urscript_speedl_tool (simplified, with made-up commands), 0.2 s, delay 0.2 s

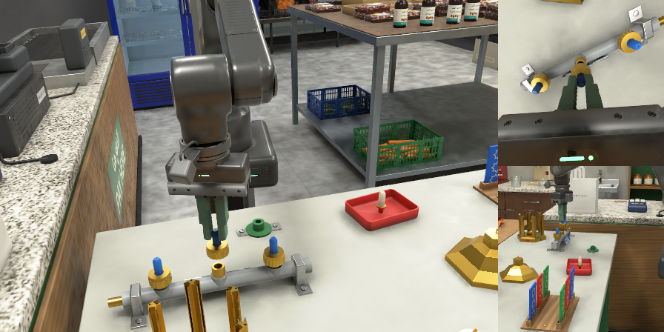R -73 375 555, 0 100 1, -99 0 15, 12. Camera 495, -3 44 90, 100 6 0

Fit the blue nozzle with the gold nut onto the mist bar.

speedl(in_tool([-0.002, 0.001, -0.002, 0.00, 0.00, 0.00]), a=5)
rq_move(240)
